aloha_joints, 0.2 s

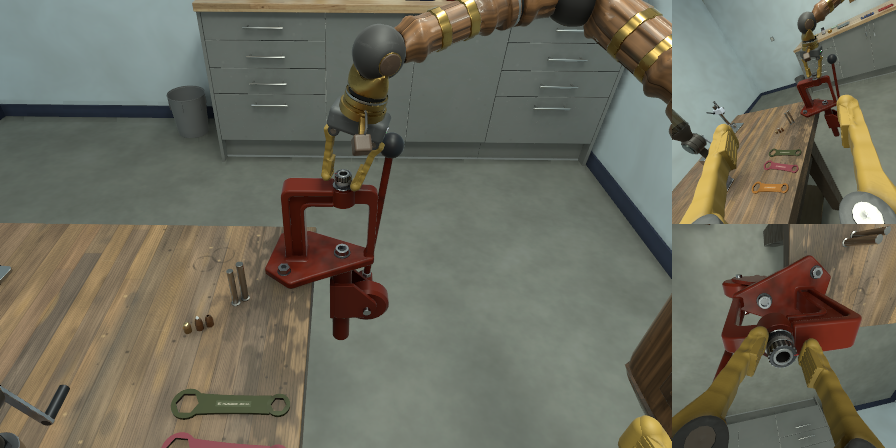R joints 138 62 35 96 101 66 -50, 500 -444 199, 22 -6 -97, 94 -25 23, 34. L joints 140 69 40 142 83 -10 4, 378 91 365, 39 -92 -7, -91 -37 -19, 100. Torso joints 472. Camera 502 197 620, 1 -77 -63, -100 -2 0
[2.450, 1.200, 0.704, 2.474, 1.455, -0.176, 0.062, 1.00, 2.401, 1.081, 0.607, 1.682, 1.754, 1.154, -0.875, 0.34, 0.472]

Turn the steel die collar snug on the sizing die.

[2.450, 1.200, 0.704, 2.474, 1.456, -0.176, 0.062, 1.00, 2.397, 1.119, 0.624, 1.668, 1.768, 1.157, -1.067, 0.34, 0.472]
